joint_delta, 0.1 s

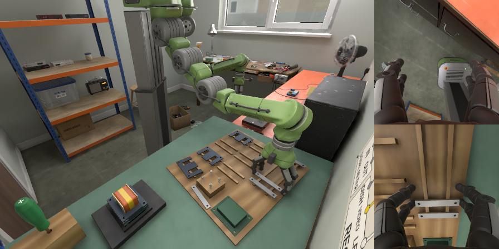R joints 39 52 -6 53 138 123 140, 537 -569 881, 0 0 -100, 75 -66 0, 80, tips 18 -50 147, 18 46 147, -18 55 147, -18 -53 147. L joints 8 -21 58 70 51 -135 132, 449 251 846, 0 0 -100, 0 -100 0, 126, tips 18 74 147, 18 -74 147, -18 -74 147, -18 74 147. Torso joints 729. Base. Camera 349 -1036 1378, -19 82 -54, 98 21 -3

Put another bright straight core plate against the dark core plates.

R502490521524466555465508t500499500i500506500m500493500r500503500 B500500500
